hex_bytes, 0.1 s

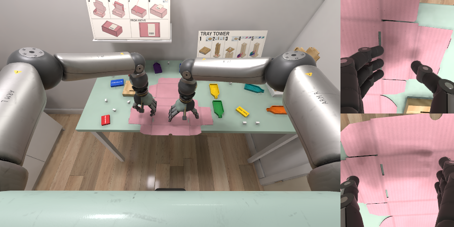R 72 652 418, 0 100 0, -100 0 2, 126, tips 0 -75 145, 23 74 147, 0 74 147, -23 74 147. L -134 652 455, -1 100 -1, -100 -1 2, 45, tips 0 32 145, 23 -30 146, 0 -30 146, -23 -30 146. Base. Head 0 56. Camera 1503, 0 83 56, 100 0 0

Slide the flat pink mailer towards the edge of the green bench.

7F98058A37FE81E8030008008008008008008008008008008008008007FC800896800800800A3A800800800800800800800800800800800800800800800800800
